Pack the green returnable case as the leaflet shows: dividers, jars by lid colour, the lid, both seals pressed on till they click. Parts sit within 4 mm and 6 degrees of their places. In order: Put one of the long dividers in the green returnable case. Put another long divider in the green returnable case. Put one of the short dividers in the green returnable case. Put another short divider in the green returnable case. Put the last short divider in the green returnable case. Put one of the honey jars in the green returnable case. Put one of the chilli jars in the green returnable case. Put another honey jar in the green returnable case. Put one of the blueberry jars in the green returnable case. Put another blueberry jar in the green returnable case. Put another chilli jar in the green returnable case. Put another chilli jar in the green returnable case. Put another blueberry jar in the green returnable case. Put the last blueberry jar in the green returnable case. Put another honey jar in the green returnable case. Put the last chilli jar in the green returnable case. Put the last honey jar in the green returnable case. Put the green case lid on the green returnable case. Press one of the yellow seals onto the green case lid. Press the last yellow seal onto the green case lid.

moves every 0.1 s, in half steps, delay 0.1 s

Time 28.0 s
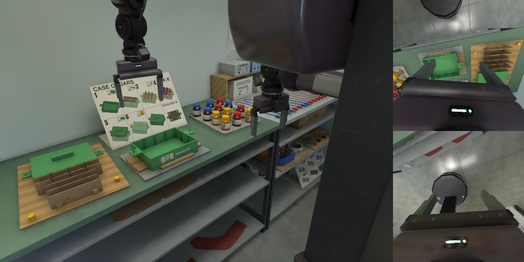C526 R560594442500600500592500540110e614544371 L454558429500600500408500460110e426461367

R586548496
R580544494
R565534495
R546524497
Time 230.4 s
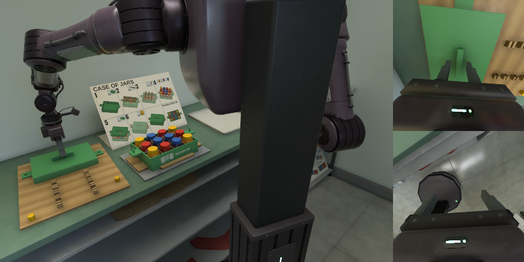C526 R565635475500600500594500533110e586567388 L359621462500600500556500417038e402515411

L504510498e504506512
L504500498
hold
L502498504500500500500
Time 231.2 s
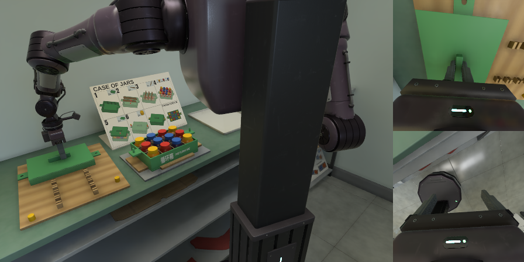C526 R565635475500600500594500533110e586567388 L359624461500600500557500418016e403516413

L505456502
L513432500
L527420491
L549422481
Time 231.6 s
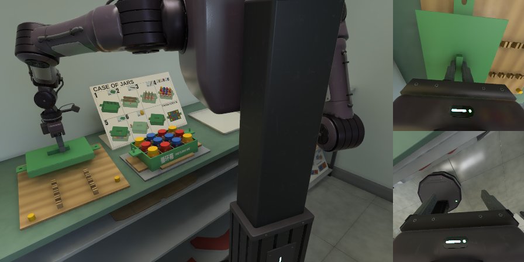C526 R564635475500600500594500533110e586567388 L360614461500600500556500417016e400511408

L570438475500498500500
L587462473
L599482473499498498500
L607492485
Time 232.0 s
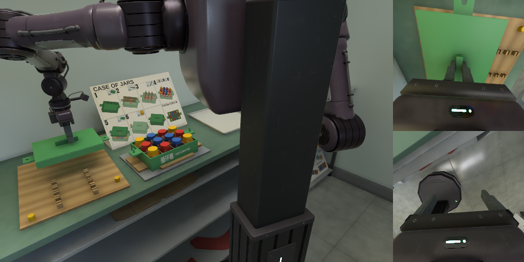C526 R565635475500600500594500533110e586567388 L376603456499600500557501418016e397504392

L609496497500498500500
L608496509500498500500
L609496518
L607498523499498498500e502500538
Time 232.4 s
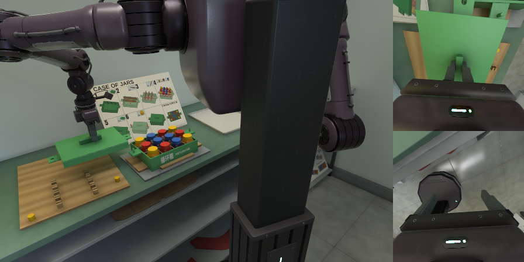C526 R565635475500600500594500533110e586567388 L400602456499600500559501419016e396504387

L605498529e504500552
L604496531500498500500e507506557
L603496532500496500500e511504564
L603496534
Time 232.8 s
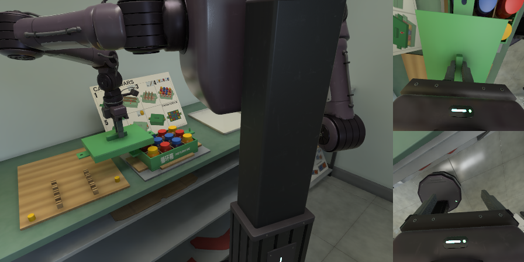C526 R564635475500600500594500533110e586567388 L423602463500600500560500420016e397505398

L603496537502498499500
L601498538
L597496540500498500500
L592496538
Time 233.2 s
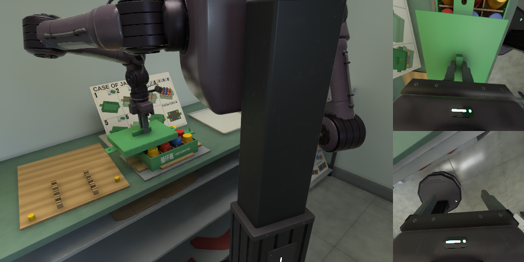C526 R565635475500600500594500533110e586567388 L445602471500600501562500421016e402507414

L585498533500498500500e542498573
L562496524e537486558
L537496515e521488532
L515496503e509492513
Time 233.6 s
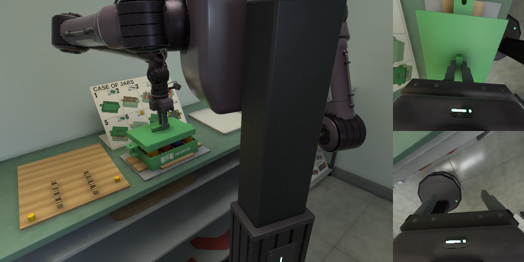C526 R565635475500600500594500533110e586567388 L461602478500600500563500422016e411507430

hold
L499498498
hold
hold
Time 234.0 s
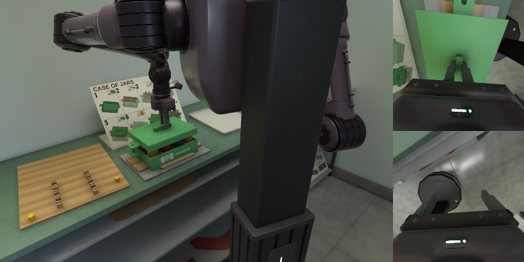C526 R565635475500600500594500533110e586567388 L462602478500600500563500422016e412506431

L502504499
L500512500
L499516498
L499516498
